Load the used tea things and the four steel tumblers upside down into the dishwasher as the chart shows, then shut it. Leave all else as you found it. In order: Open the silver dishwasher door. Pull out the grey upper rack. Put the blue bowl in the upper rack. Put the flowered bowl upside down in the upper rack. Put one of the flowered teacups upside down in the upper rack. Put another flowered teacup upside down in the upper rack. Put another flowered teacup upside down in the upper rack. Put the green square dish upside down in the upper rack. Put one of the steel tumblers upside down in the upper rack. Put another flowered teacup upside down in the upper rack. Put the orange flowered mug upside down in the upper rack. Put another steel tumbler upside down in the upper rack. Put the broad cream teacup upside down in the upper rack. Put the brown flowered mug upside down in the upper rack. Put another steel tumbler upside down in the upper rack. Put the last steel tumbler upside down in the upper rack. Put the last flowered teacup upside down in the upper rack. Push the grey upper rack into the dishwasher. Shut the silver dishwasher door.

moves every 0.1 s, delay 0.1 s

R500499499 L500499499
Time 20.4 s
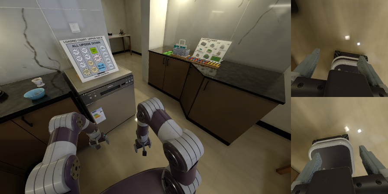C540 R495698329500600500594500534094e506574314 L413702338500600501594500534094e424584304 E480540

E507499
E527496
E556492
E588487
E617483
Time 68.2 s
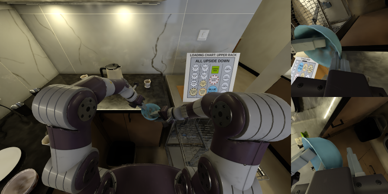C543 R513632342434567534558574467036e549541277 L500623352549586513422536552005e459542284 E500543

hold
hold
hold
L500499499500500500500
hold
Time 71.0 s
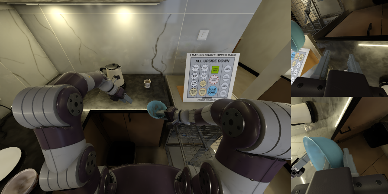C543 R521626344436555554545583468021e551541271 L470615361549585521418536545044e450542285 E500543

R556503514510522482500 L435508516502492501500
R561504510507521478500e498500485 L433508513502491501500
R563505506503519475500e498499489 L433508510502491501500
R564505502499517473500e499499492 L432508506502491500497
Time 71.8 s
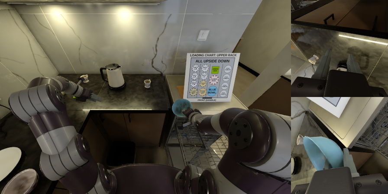C543 R570630350507562578568554451021e551541264 L415622370542583536410534526041e428552295 E500543

R563507482488511472500 L434505484501490501500
R563508479486510472500 L435504479500490501500
R561509476484509473500 L437502474500490501500
R559509474483509474500 L440501469500489501500
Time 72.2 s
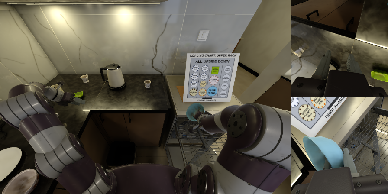C543 R595634344542564565575517436021e554542270 L387625364537583542407534514041e414558295 E500543

R556510472482510475500 L445500463500489501500
R555510470481510476500 L448499457499490501500
R552510469480509477500 L453498452499490501500
R550511468479509478500 L457497447499489501500
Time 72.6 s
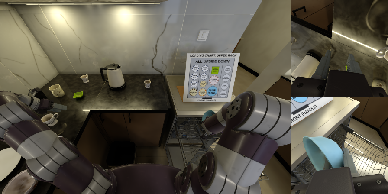C543 R619638334570558543565475429021e562545280 L364625349530584546406534500041e404563288 E500543

R546512468479510480500 L464496443498490500500
R544513467478511481500 L469495440498490500500
R541514466477512482500 L475494437498490500500
R538514465477513483500 L481493435498490501500
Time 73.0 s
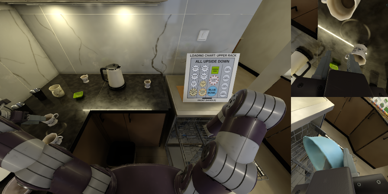C543 R636643323587546520547442433021e574554293 L349624330524584548407534487041e398563276 E500543

R534516465477515485500 L488492434498491500500
R531518465477517486500 L492492432498491500500
R527520466477518489500 L496492432498491500500
R523522468478520492500 L501492433498491500500
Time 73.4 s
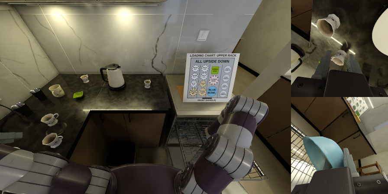C543 R653650307596524486515412454021e587570303 L341621299516585550410533472041e399560263 E500543

R517524470479522495500 L506492433499491500500
R512526471481524498500 L509492433499492500500
R507529475484525502500 L512492434499492499500
R502532479487526506500 L515492435499492499500
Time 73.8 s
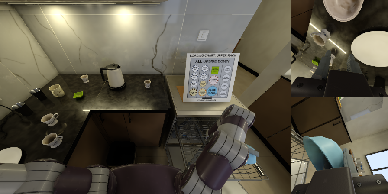C543 R661660294587507452498402481021e598590310 L342617272509586551414532460041e403555251 E500543

R497534485491526510500 L519494437499491499500
R494536490495525513500 L522497441499491500500
R493542495498521513500 L520516462500493500500
R493548498500516511500 L516536487500495499500
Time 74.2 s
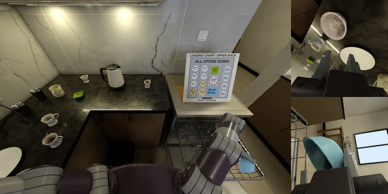C543 R661674288562508422506400495021e603608313 L350615245503586551420533449041e410553240 E500543

R494547500501509507500 L509547509
R497543500501503503500 L504544519
R499539500 L501528516
R500535500
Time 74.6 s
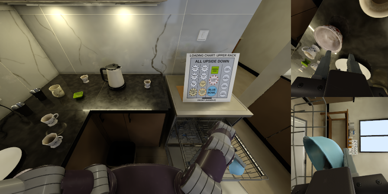C543 R658694287547514413516402493021e604628312 L354632246501586552423534446041e410554239 E500543

R501522500
R501508500500499500500
hold
hold
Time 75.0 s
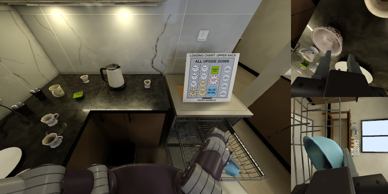C543 R658704287548514413517402493021e603639311 L354634247501586551423533446041e410554240 E500543

L500500500
L500500500
L500501500
R501499501 L499501501
hold
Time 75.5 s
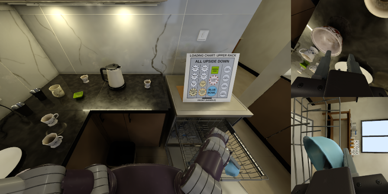C543 R658703287548514413517402493021e603639311 L354635247501586551423533446041e410554240 E500543

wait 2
R499500501
R499502502498499499500
R498503503497499498500
R498503503497499498500
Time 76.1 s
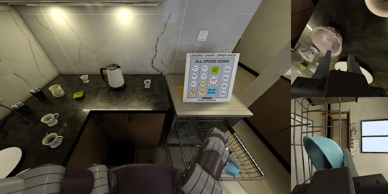C543 R658704288548513413516402494021e602640311 L354635248501586551423533446041e410554240 E500543

R498502504497499498500
R498503504497499498500
R498504502
R499505500
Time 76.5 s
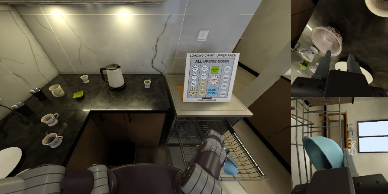C543 R657705289549508413513401498021e600646311 L354635248501586551423533446041e410554240 E500543

R500505500
R500505500
R500506500
R500499500
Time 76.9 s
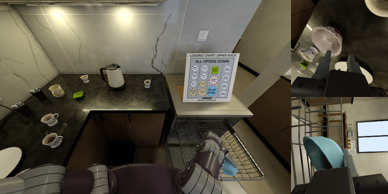C543 R657707290549507413513401499021e599650310 L354635248501586551423533446041e410554240 E500543

hold
R501499500
hold
hold
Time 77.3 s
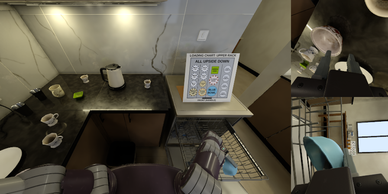C543 R657707290550507414513401499021e599649310 L354635248501586551423533446041e410554240 E500543

hold
R500497501500501500512
R500495502502501501522
R498497505506502503500
R495501508510502506510
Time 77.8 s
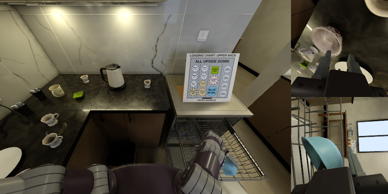C543 R657706290549508413513401499038e600647311 L354635248501586551423533446041e410554240 E500543

R494503510512502507500
R494503509512502507510
R494503509512502507500
R494503508513502507510
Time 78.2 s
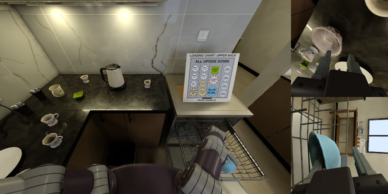C543 R655707293546524414521403485062e601637314 L354635248501586551423533446041e410554240 E500543

R495503508513502507500
R496503507513502507510
R496504506512502507500
R496504506512502507509
